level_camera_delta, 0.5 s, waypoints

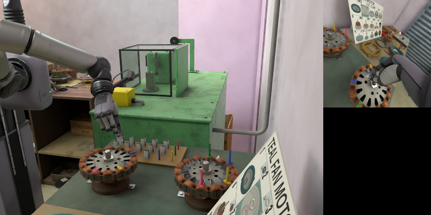R -130 297 711, 32 95 -2, -9 1 -100, 1, tips 13 28 104, 13 47 105, 5 37 59, -8 34 53. Base. Camera 449, -1 31 95, 100 3 0

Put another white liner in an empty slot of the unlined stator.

R512547486500498499499t500504499i500496499m500500501r500500501 B500501500
